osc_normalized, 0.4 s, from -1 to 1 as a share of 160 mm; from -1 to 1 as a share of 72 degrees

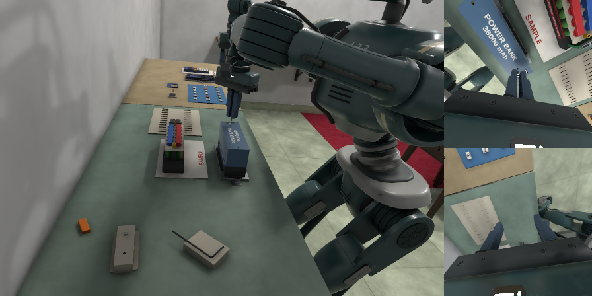R 300 -380 181, -1 0 -100, -100 1 1, 64. L 333 -107 124, 0 0 -100, 71 -71 0, 5. Base. Camera 488 665 417, -16 -87 -46, -99 12 11

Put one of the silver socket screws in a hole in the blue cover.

[0.000, 0.000, 0.000, 0.000, 0.000, 0.000, -0.17, 0.000, 0.000, -0.034, 0.000, 0.000, 0.000, 1.00, 0.000, 0.000, 0.000]
